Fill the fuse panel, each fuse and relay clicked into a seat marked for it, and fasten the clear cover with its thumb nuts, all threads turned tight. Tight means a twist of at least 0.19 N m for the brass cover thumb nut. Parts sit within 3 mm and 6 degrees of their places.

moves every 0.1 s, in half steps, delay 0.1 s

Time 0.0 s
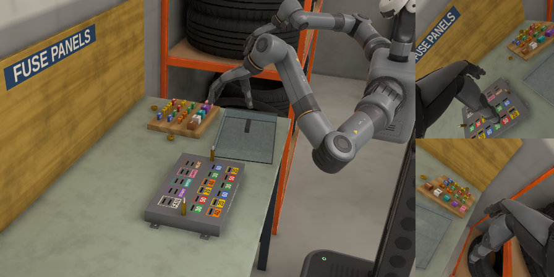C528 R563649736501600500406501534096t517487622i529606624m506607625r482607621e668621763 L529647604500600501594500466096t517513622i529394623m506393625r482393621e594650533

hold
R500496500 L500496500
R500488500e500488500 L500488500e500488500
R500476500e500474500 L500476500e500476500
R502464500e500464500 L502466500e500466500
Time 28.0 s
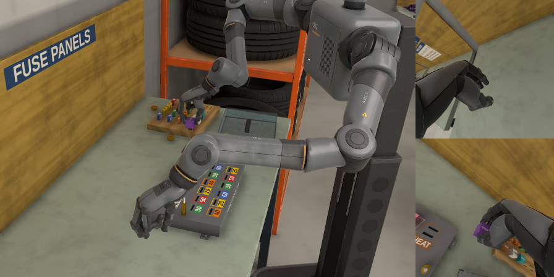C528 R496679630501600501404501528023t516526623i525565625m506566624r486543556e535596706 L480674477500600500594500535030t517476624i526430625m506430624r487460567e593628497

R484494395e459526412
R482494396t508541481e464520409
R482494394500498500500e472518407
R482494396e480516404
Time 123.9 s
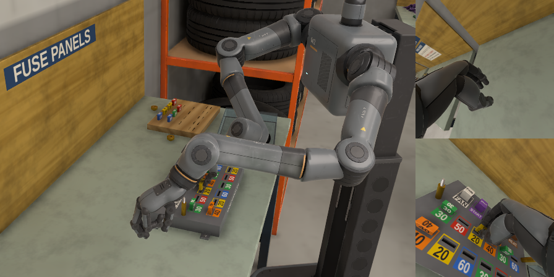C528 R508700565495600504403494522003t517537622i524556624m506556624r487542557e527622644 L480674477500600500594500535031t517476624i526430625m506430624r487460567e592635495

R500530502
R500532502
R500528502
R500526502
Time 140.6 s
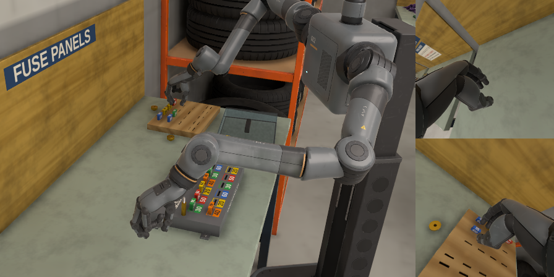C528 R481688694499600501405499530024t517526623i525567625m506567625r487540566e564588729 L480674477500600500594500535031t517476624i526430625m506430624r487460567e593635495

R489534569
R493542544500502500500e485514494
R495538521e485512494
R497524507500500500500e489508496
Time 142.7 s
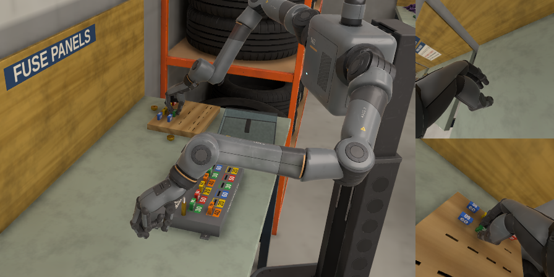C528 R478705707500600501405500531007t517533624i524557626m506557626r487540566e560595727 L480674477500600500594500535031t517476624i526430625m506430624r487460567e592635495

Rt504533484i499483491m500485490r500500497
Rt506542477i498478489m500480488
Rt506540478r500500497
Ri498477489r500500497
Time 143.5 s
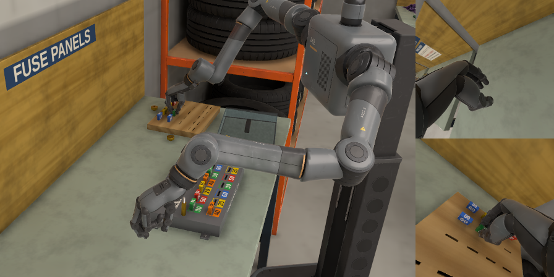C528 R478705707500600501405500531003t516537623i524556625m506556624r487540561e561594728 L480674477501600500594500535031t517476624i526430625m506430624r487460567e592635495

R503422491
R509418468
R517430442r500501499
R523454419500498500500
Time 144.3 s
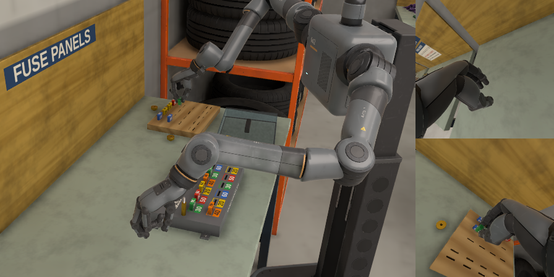C528 R485683684500600501405499530003t516537623i524556625m506556624r487541557e565586729 L480674477500600500594500535031t517476624i526430625m506430624r487460567e592635495

R530496400500498498500
R530494400
R530494400
R530496400498498500500
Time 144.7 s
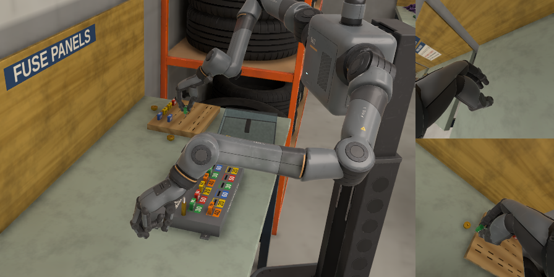C528 R492682662500600501404500529003t516537623i524556625m506556624r487542557e555589724 L480674477500600500594500535031t517476624i526430625m506430624r487460567e592635495

R530496400e437520452
R530496402e433514440
R532494401
R534494399500498500500
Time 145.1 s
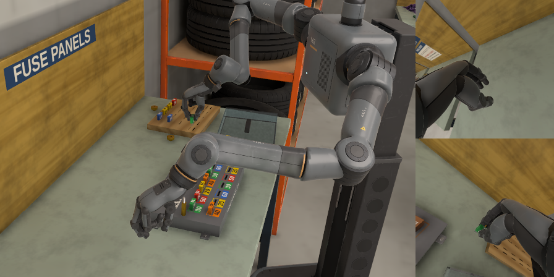C528 R499681640500600500404500529003t516537623i524556625m506556624r487542557e541593713 L480674477500600500594500535031t517476624i526430625m506430624r487460567e592635495

R534496401
R536496403e447520416
R536494403
R536494401500498500500
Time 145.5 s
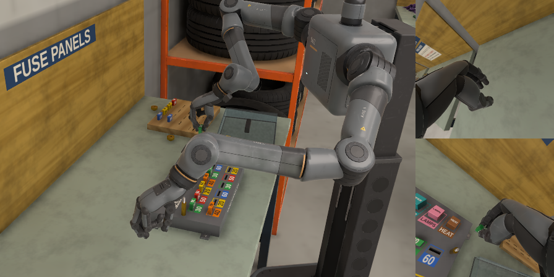C528 R507680619500600500404500528003t516537623i524556625m506556624r487542557e529598696 L480674477500600500594500535031t517476624i526430625m506430624r487460567e592635495

R536494403t508538478i498476488r500501500
R538494402e475518401
R540494402498498500500
R538498404
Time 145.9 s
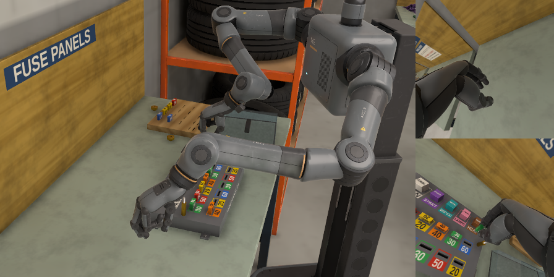C528 R515679597500600501404500527003t517537623i524556625m506556624r486543557e522603675 L480674477500600500594500535031t517476624i526430625m506430624r487460567e592635495

R537506408
R530534424500498500500e506528418
R521562446e511532435
R512568474e512534461
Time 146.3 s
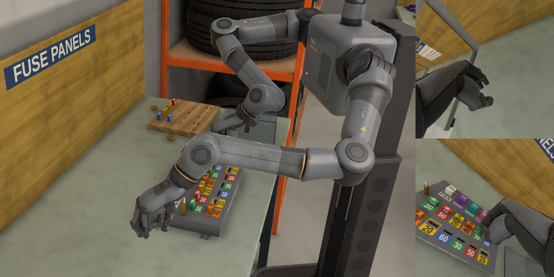C528 R523682577500600501403499526003t517537623i524556625m506556624r486543557e522609654 L480674477500600500594500535031t517476624i526430625m506430624r487460567e592635495

R503562493
R498546502
R501528504
R500512502
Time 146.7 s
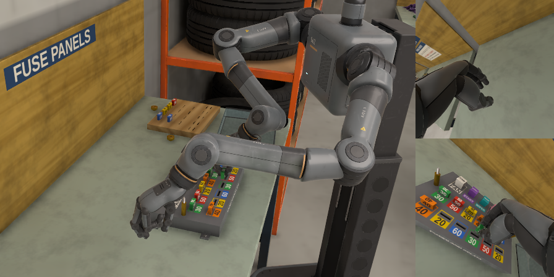C528 R525695574500600501403499526003t517537623i524556625m506556624r486543557e524616649 L480674477500600500594500535031t517476624i526430625m506430624r487460567e592635495

hold
R500500500
hold
hold
R502506500505496505500
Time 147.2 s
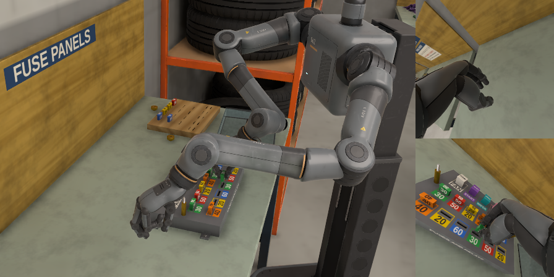C528 R525696574499600500403499526003t517537623i524556625m506556624r486543557e524617649 L480674477500600500594500535031t517476624i526430625m506430624r487460567e592635495

R504512497508492513500t507538479
R502518498506494511500
R502522498
R500526500
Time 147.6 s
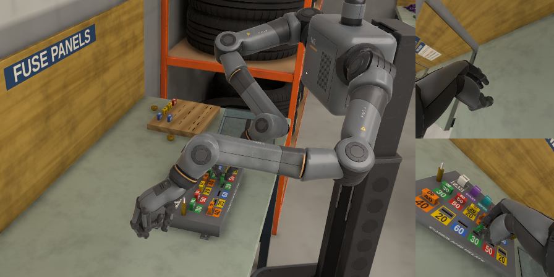C528 R525699574493600504403492522003t517537623i524556625m506556624r486543557e525618645 L480674477500600500594500535031t517476624i526430625m506430624r487460567e592635495

R500528502
R500530502500498500500e503508495
R500532500e503508495
R500526500t506539478i498477489e503508495
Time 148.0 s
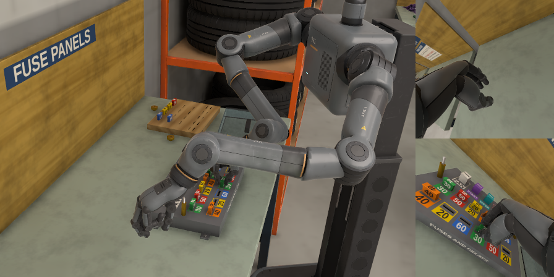C528 R525702574492600504403491521002t517537623i524556625m506556624r486543557e526620644 L481674477500600500594500535031t517476624i526430625m506430624r487460567e592635495

hold
R500516500
R500506500
R500504500
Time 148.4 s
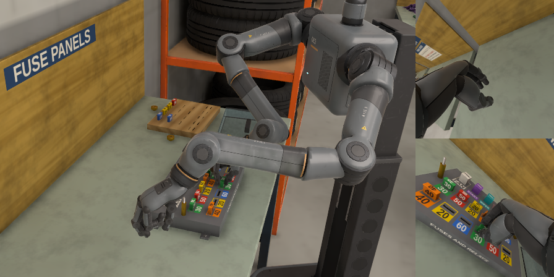C528 R525702574492600504403491521002t517537623i524556625m506556624r486543557e526619644 L481674477500600500594500535031t517476624i526430625m506430624r487460567e592635495

hold
hold
hold
R500504500t504530486i499482492m500485492
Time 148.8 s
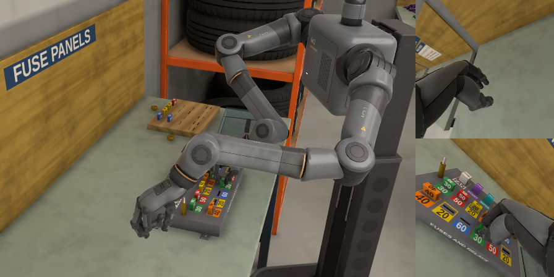C528 R525702574492600504403491521003t517537623i524556625m506556624r486543557e526619645 L480674477500600500594500535031t517476624i526430625m506430624r487460567e592635495

R500502500t501511497i499494498m500495498
Rt500499500i500501500m500501500
R500500500t500499500i500501500m500501500
Rt500499500i500502500m500502500
R500496500t500498500i500502500m500502500
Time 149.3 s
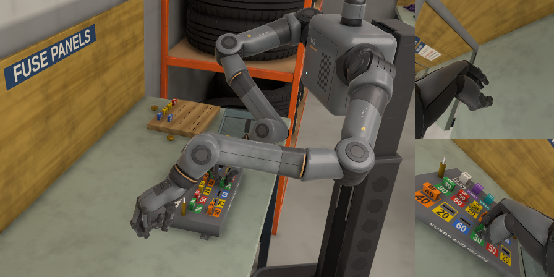C528 R525702574492600504403492521007t517534623i525559625m506558625r486543557e526619645 L480674477500600500594500535031t517476624i526430625m506430624r487460567e592635495

R500480500t500495499i501506499m500505499r500499501
R500460500t500491499i501509499m500508499r500499505
R497434509t500492500i501507500m500507500r500497507e487464518
R492416522t500496501i500503500r500498507e483450531
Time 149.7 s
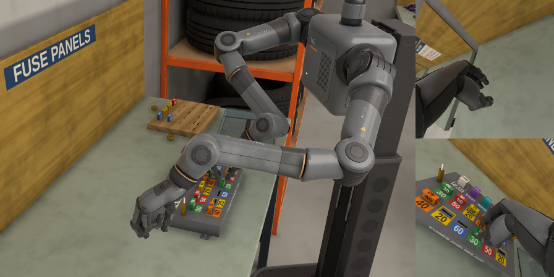C528 R525696574493600504403492521020t517528623i525565625m506564624r487542559e525617646 L480674477500600500594500535031t517476624i526430625m506430624r487460567e592635495

R480428550502502498500t500500501r500499505e483452554
R470456576506504497500r500500503e486462573
R462480590506502497500e492472586
R460498596506502497500r500500501e499474589
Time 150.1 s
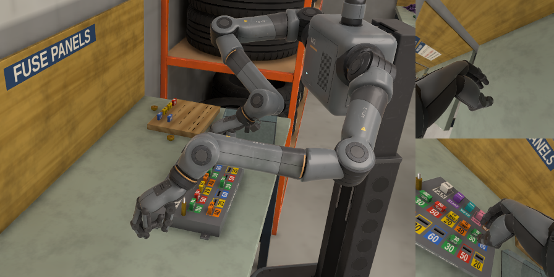C528 R520682586494600506403493522024t517526624i525567625m506567625r487540566e521607657 L480674477500600500594500535031t517476624i526430625m506430624r487460567e592635495

R462506596506502497500e505472590
R462506596506502497500e513476587
R461504594506504497500e519476586
R462506596506504497500e522474579
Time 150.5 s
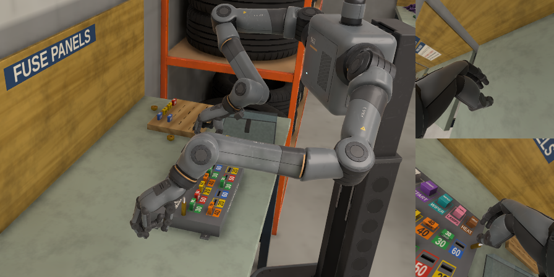C528 R511683608496599510403494523023t517527624i525567625m506567625r487540566e522602677 L480674477500600500594500535031t517476624i526430625m506430624r487460567e592635495

R462508596506502497500e528476580
R459504594506502497500e533476576
R462506596506502497500e538480567
R462506596506502497500e539476562
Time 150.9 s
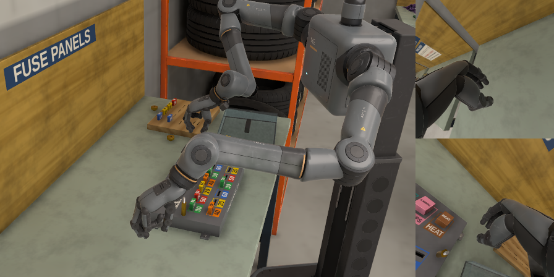C528 R501685629499599514403496525023t517527624i525567625m506567625r487540566e528596695 L480674477500600500594500535031t517476624i526430625m506430624r487460567e592635495

R460504596506502497500
R460504596506504497500
R462506596506504497500
R462506596504502497500
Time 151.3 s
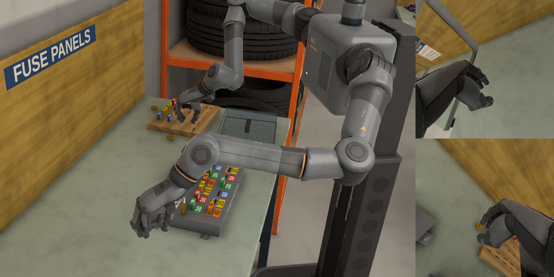C528 R493686650502598518404497527023t517527624i525567625m506567625r487540566e537592709 L480674477500600500594500535031t517476624i526430625m506430624r487460567e592635495

R462506596504502497500e541484538
R460504596506502497500e533484527
R459504594506502497500e530490523
R461508594506504497500e526494520
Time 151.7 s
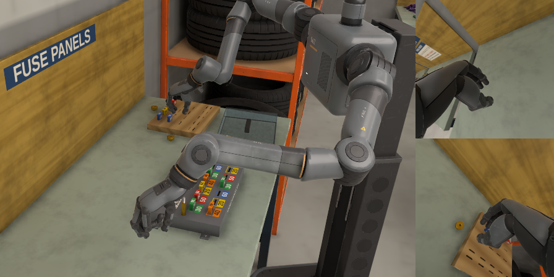C528 R483687671505598521404499528023t517527624i525567625m506567625r487540566e546589717 L480674477500600500594500535031t517476624i526430625m506430624r487460567e592635495

R463516594e518498513
R466524585504502497500
R474534563506502497500
R484542539506502499500
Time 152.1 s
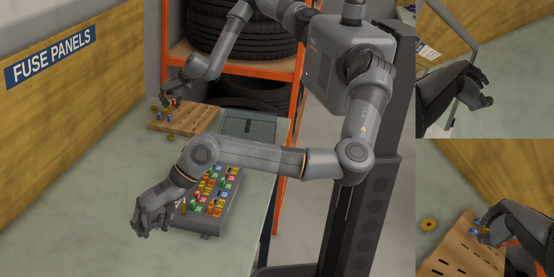C528 R475691691508597524405500530023t517527624i525567625m506567625r487540566e550588720 L480674477500600500594500535031t517476624i526430625m506430624r487460567e592635495

R493538517504502499500
R497526505
hold
R500502500
